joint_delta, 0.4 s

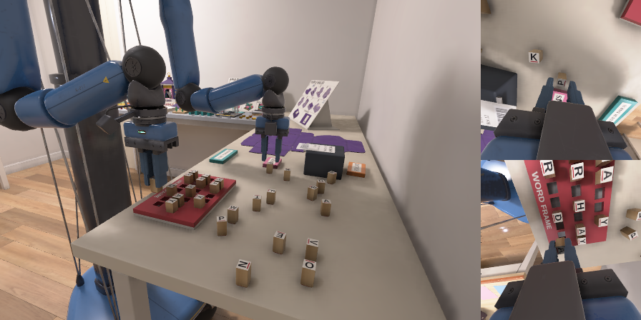R joints -21 -12 124 0 -112 -81, 332 -117 76, 0 0 -100, 98 22 0, 17. L joints 2 1 107 0 -108 -75, 434 232 52, 0 0 -100, -95 -30 0, 30. Torso joints 711. Base. Camera 743 -431 289, -51 80 -32, 84 54 2

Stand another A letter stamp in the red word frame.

R503493463500543503483 L498494483500523498500 B500500500
